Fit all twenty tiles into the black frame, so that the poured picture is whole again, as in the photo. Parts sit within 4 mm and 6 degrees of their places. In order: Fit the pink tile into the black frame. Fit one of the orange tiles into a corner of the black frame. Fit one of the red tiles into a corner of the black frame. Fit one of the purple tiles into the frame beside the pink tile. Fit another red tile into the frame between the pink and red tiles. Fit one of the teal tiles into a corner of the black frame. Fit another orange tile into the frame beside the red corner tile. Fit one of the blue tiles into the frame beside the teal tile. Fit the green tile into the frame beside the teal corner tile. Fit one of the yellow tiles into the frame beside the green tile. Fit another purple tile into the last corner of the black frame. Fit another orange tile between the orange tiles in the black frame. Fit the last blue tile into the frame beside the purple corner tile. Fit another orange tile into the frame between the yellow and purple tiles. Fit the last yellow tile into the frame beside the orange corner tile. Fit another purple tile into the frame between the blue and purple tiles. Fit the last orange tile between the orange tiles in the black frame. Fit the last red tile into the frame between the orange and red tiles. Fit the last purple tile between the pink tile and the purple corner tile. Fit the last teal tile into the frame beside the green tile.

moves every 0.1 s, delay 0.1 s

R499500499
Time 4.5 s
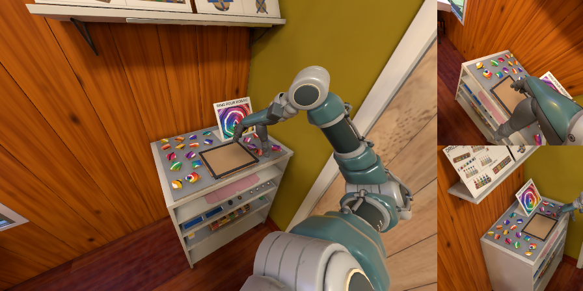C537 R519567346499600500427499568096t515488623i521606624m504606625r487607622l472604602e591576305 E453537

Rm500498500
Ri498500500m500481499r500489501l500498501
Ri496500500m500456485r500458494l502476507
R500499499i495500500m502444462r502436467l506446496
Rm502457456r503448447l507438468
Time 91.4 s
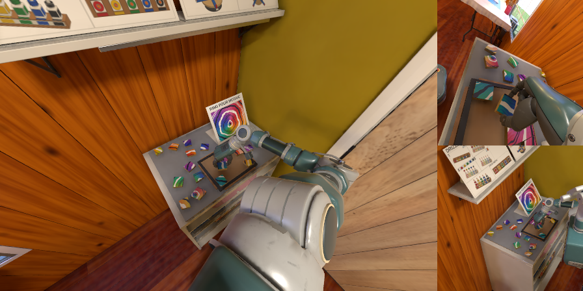C549 R495655354498600500405499470028t515517624i515575626m507545563r490542556l478541551e576596309 E447549

R485507486500474500500
R491507491500479500500
R496506495500487500500t502509499r500501500
hold
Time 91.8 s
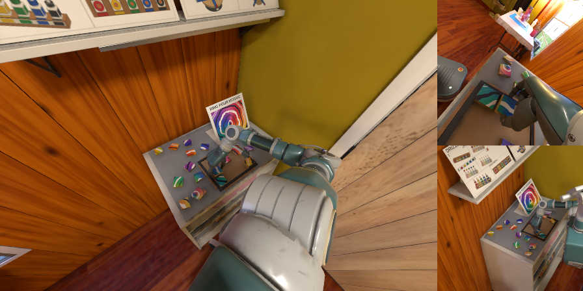C549 R491658350499600500417499444028t515517624i515575626m507545563r490542556l478541551e572596315 E447549

R500500498500499501500
hold
hold
R499500499500500500500
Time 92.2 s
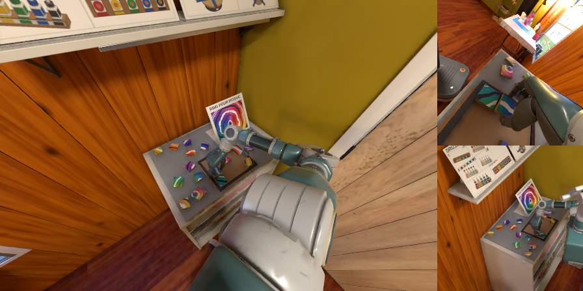C549 R491659350498600499419498442028t516517624i515575626m507545563r490543556l478541551e571596316 E447549

R499500499500499501500
R499500498
R500501498
R500502498
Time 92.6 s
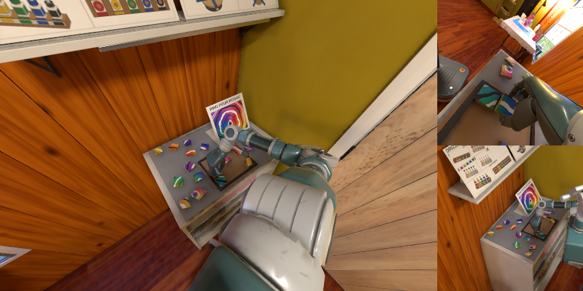C549 R491659350497600499419497441028t516517624i515575626m507545563r490543556l478541551e570597316 E447549

R500503499
R500504499
R500504499
R500504499
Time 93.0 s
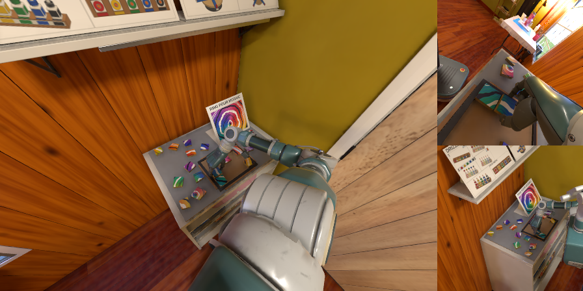C549 R491661350497600499419497441028t516517624i515575626m507545563r490543556l478541551e570597316 E447549

R500504499
R499504499
R499504499
R500503497
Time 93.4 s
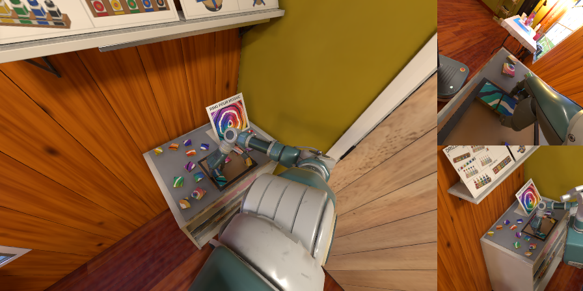C549 R491663350497600499419497441028t516517624i515575626m507545563r490543556l478541551e569598315 E447549

R500502495t499509499
R500500495
hold
hold
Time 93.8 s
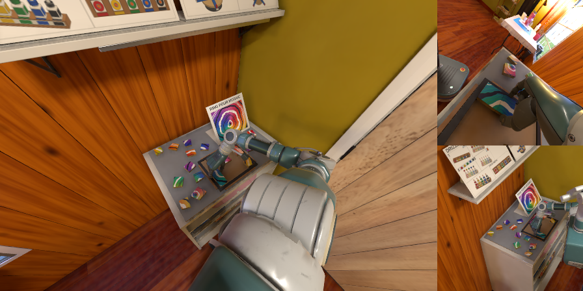C549 R491663349497600499419497441028t515517624i515575626m507545563r490543556l478541551e570598315 E447549

hold
Rt500505499i500495499
Rt501500500i500499500
Rt500499500i500501500
Rt500498500i500502500
Rt500498500i500502500
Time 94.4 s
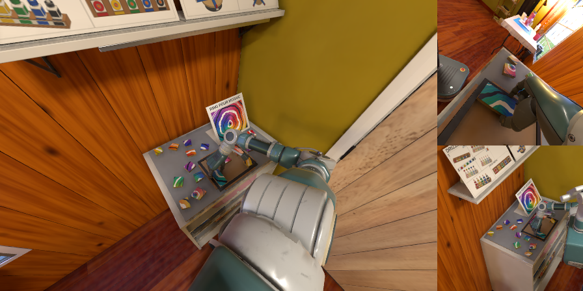C549 R491663349497600499419497441030t515516624i515577626m507545563r490543556l478541551e570598315 E447549

Rt500497500i500503500
Rt500496500i500505500m500499504r500500503l500500502
Rm500498507r500499504l500499503
Rm500499509r500498507l501498506
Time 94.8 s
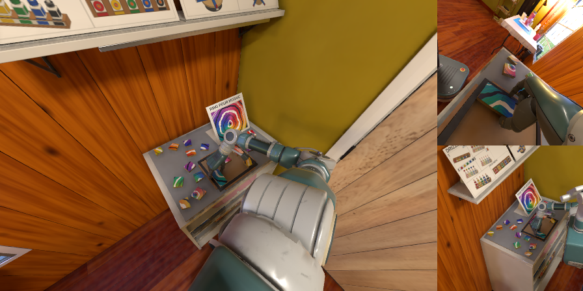C549 R491663349497600499419497441036t515512624i515581626m507543566r490542558l478541553e570598315 E447549

hold
Rm500501504r500500503l500500503
Rm499500502r500500502l500500502
R500496498r500500502l500500502
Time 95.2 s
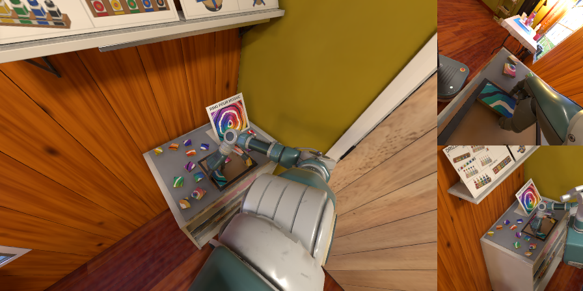C549 R491663349497600499419497441037t515511624i515582626m507544573r490541563l478540557e570598315 E447549

R500490498m500500501
R497484498500502500500r500500502
R491481497500505500500r500499501l500499501
R480483495500509500500
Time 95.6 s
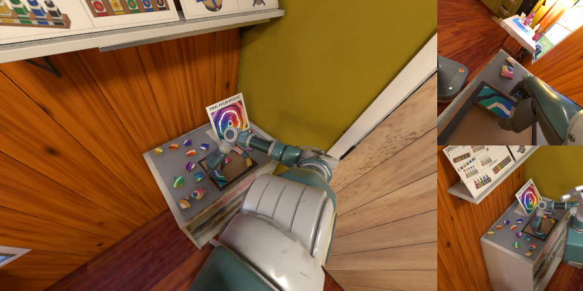C549 R489658348497600499417497444037t515511624i515582626m506543574r490541566l479539559e571597315 E447549

R465487492500513500500
R452493489500516500500
R445497487500517500500
R442499487500517500500
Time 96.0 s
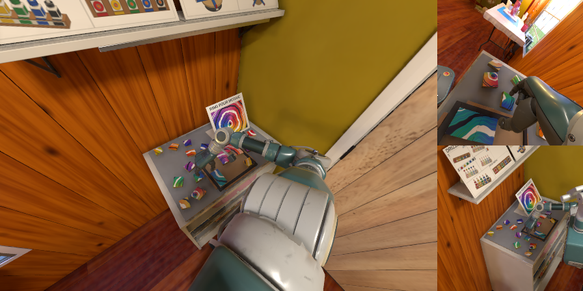C549 R472655345498600500407498462037t515511624i515582626m507543574r490540566l478539560e565601318 E447549

R442500486500517500500
R445503487501517500500
R453507488501516500500
R464509491500514500500
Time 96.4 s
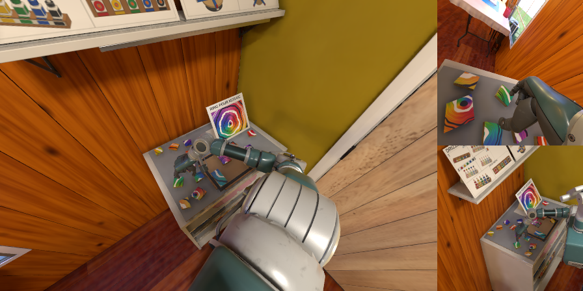C549 R450656340499600500401499485037t515511624i515582626m507543574r490540566l478539560e551611319 E447549

R479512494500511501500
R490510497500507501500
R498506497
hold
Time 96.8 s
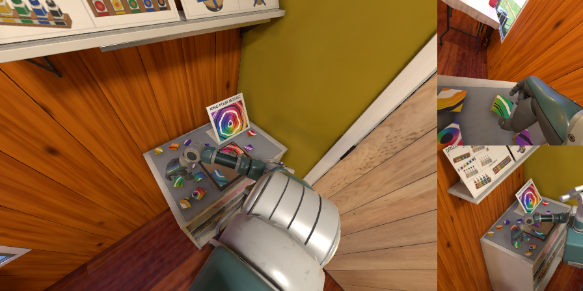C549 R444660339498600499400498496037t515511624i515582626m507543574r490540566l478539560e546616316 E447549

hold
hold
R499506499501500500500
R499512499
R499513499
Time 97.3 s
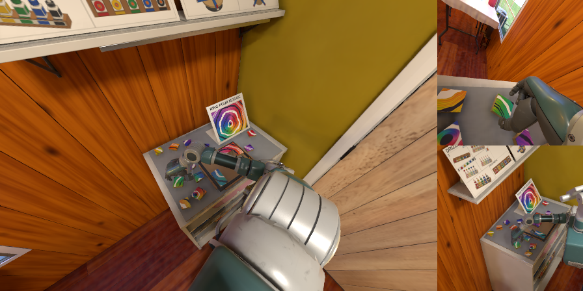C549 R444662339498600500400498496037t515511624i515582626m507543574r490540566l478539560e546617315 E447549

R500509499
R500505498
hold
hold
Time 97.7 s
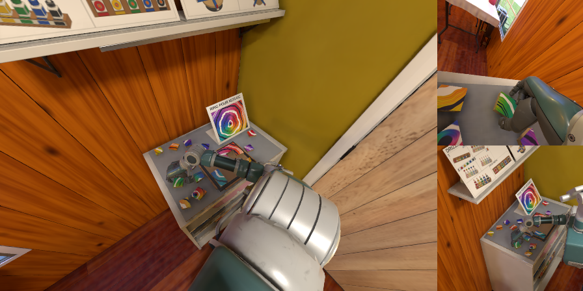C549 R444665339498600500400498496037t515511624i515582626m507543574r490540566l478539560e545617314 E447549

hold
Rt500505500i500496500
hold
Ri500495500
Rt500504500i500495500
Rt499504500i500494500
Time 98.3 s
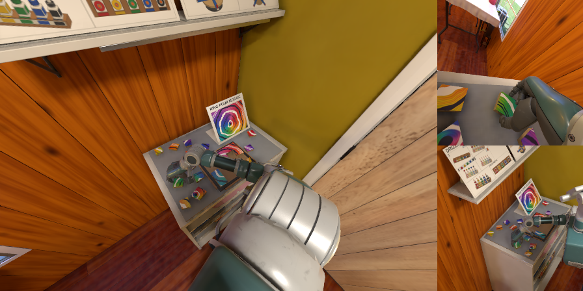C549 R444665339498600500400498496029t515516624i515577626m507543574r490540566l478539560e545617314 E447549

Ri500498500
Rt500503499i501496499
Rt501507499i501492498m500500497r500500498l501501498
R501496499t501508499i501490498r500500497l501501497
R501489498t501509499m500500497
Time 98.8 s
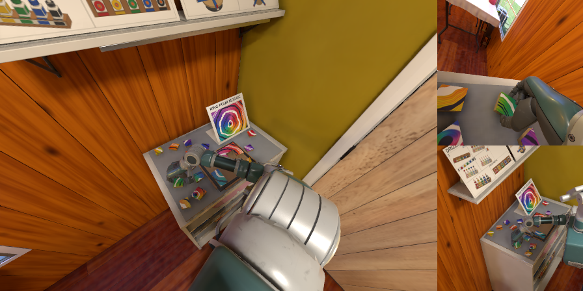C549 R444665339498600500400498496028t515516624i515575625m507544572r490540565l479539559e546617314 E447549

R502483498500496500500m500500497r500500497l501500497
R504482499500489500500m500500497r500500497
R510483501500481500500m500500497l500500498
R520484502500474500500m500500497r500500497l500500498
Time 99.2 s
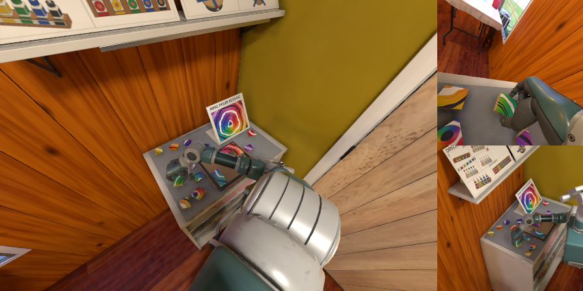C549 R445659339498600500401498486028t515517624i515575625m507544569r490540561l479539555e547613319 E447549

R530486503500469500500e511479516
R536491504499467500500m500500497r500501497l500501498
R539497503499466500500
R541499504500465499500
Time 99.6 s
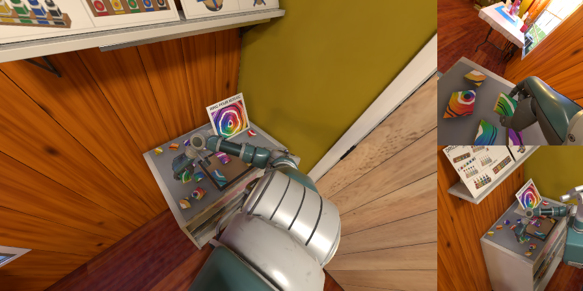C549 R457654340498600499416498445028t515517624i515575625m507544565r491540558l479540553e551604325 E447549

R541500504500465499500m500501498r499501498l500501498
R541500505499466499500
R541500504499466499500
R541500505500466499500r500502499
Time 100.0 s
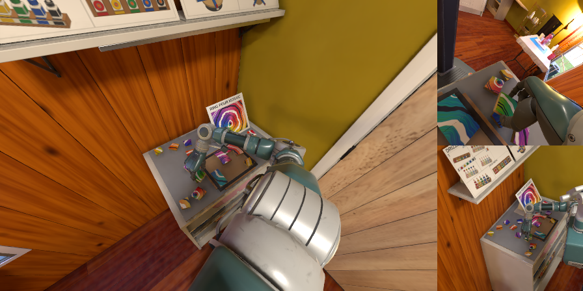C549 R474654343499600499452498412028t515517624i515575625m507545563r490541556l478541551e553597329 E447549

R541500504500466499500
R541500504500466499500
R541500504500466499500
R541501504500466499500e507480507
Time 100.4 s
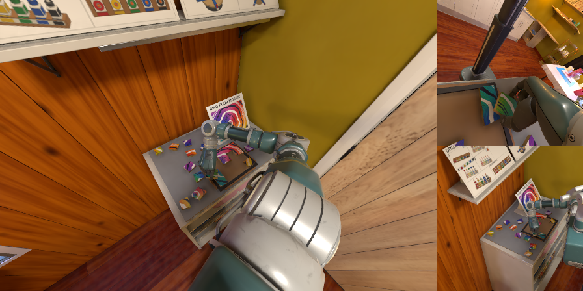C549 R490654345499600498498498400028t515517624i515575625m507545563r490543556l478541551e556591331 E447549

R538504504500467499500e507477508
R533506503500468499500
R524507502500473499500
R515508500500479499500
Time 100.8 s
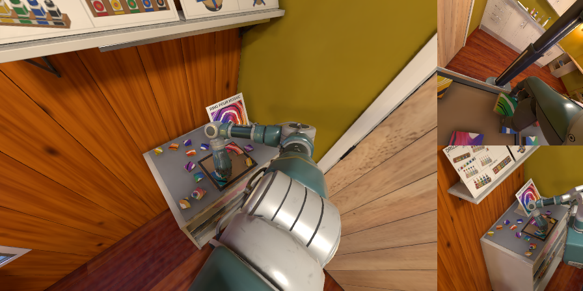C549 R505656347500600499543498410028t515517624i515575625m507545563r490543556l478541551e558584334 E447549

R508507500500487499500
R503504499500494500500
hold
R500499498
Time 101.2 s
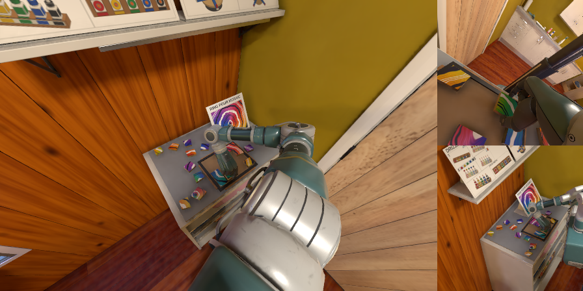C549 R508659348501600498557498418028t515517624i515575625m507545563r490543556l478541551e558585334 E447549

hold
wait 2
R500500498501501501500
R501502497501501502500
R501503497
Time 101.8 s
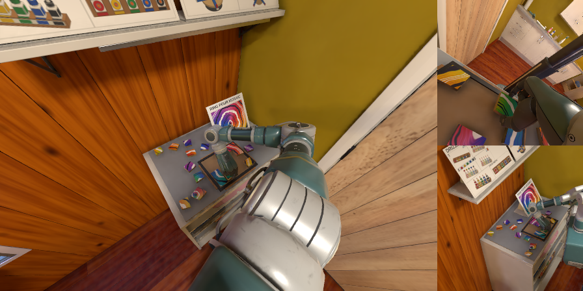C549 R508659347500600499556499417028t515517624i515575625m507545563r490543556l478541551e558584333 E447549

R501504498
R500505499
R500506499
R500506498
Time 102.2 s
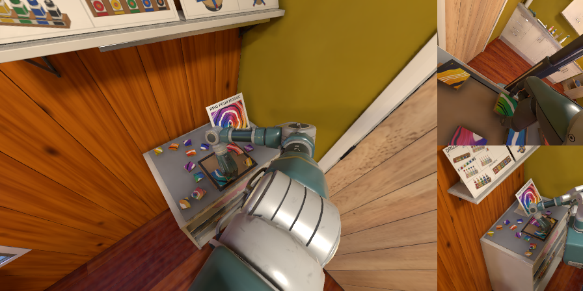C549 R508661347499600499556500417028t515517624i515575625m507545563r490543556l478541551e558585333 E447549

R500505498
R499503496
R499501495
hold
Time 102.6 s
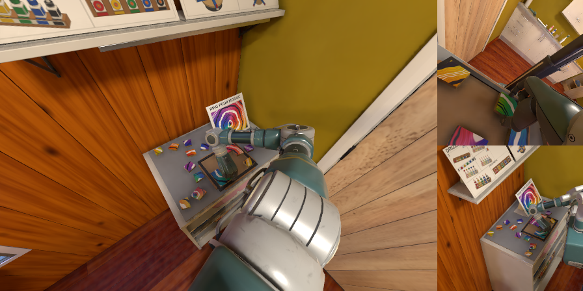C549 R508663346499600499556500417028t515517624i515575625m507545563r490543556l478541551e558587333 E447549

hold
hold
Rt501505500i500496500
Rt500499500i500499500
Ri500501500
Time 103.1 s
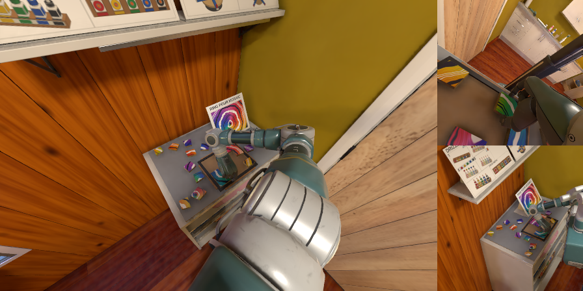C549 R508663346499600499556500417029t515516624i515575625m507545563r490543556l478541551e558586333 E447549

R500499498t500498500i500502500
Rt500498500i500502500
Rt500498500i500502500
Ri500503500m500500501r500500501l500500501
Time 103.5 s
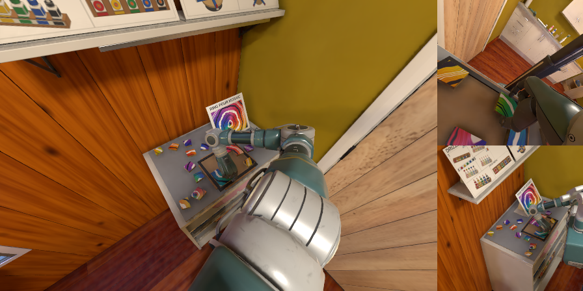C549 R508663346499600499556500417033t515513624i515578625m507545563r490543556l478541551e558586333 E447549

Rm500499505r500498504l500499503
Ri500502500m500498507r500499504
Rm500499507r500498507l501498506
Rm500500506l500500504
Rr500500504l500500502
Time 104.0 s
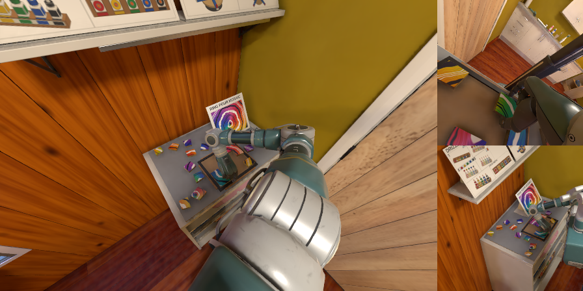C549 R508663346499600499556500417034t515513624i515580625m507543570r490541562l479539556e558586333 E447549

R500496499m500500503r500500502l500500502
R500490499r500500502
R497484500500503501500
R491480503499508502500l500500501
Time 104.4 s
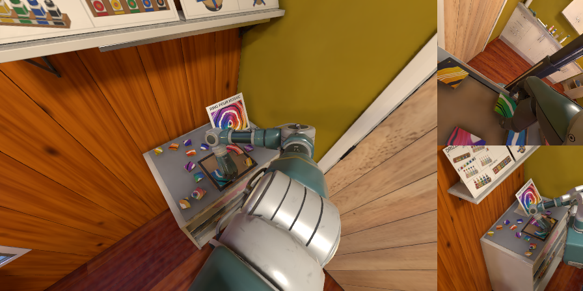C549 R508660346499600499556500417034t515513624i515580625m507543574r490540565l478539558e559584333 E447549

R478482509498514504500r500500501
R463488515497519506500l501500501
R450494520497523507500e471519506
R443498523497524507500e464520507
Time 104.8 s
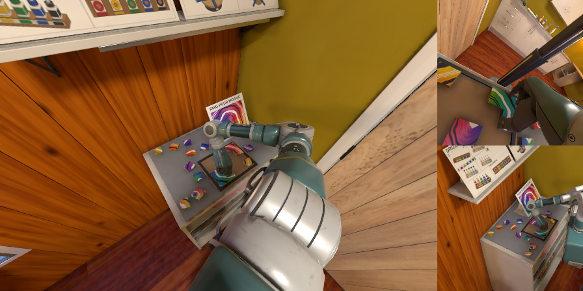C549 R496654351492600497537500407034t515513624i515580625m507543574r490540566l479539559e552589335 E447549

R440499524498524508500e461521506
R440501523499524508500
R440500524501525509500
R440500523501525509500
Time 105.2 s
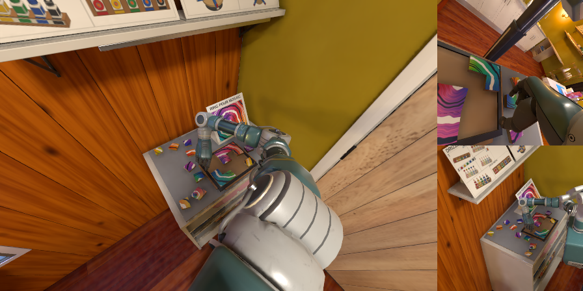C549 R471654361481598498503498400034t515513624i515580625m507543574r490540566l479539559e535597336 E447549

R440500523502524509500
R439500523503524508500
R439500523504525508500
R439500523504525508500
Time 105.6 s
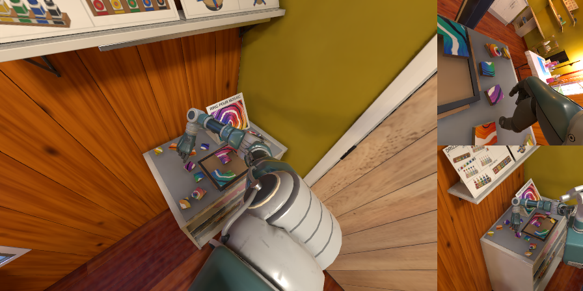C549 R446654371471595508469498405034t515513624i515580625m507543574r490540566l479539559e520601336 E447549

R439500523505525508500
R439501523506525508500
R443503521506524507500
R450506517506522506500
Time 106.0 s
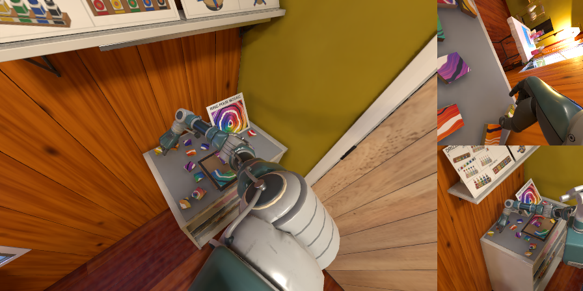C549 R421655382466591524438498422034t515513624i515580625m507543574r490540566l479539559e504602334 E447549

R463510512506519505500
R478514507506515504500
R490511503504510503500
R498506500502505501500
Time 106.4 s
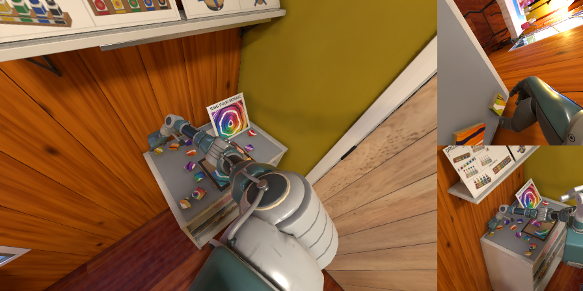C549 R407659388469587537421498439034t515513624i515580625m507543574r490540566l479539559e497604331 E447549

hold
hold
R501499498501500500500
hold
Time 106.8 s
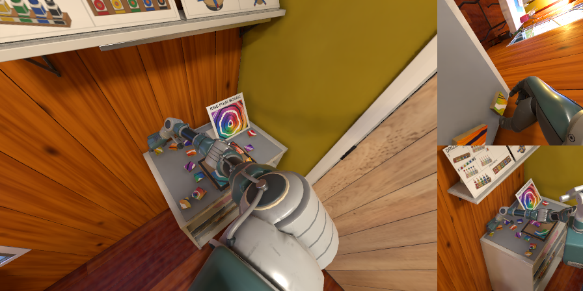C549 R407660388469587539419498441034t515513624i515580625m507543574r490540566l479539559e498605330 E447549

hold
R500506498t500501500
R500512497
R499512496
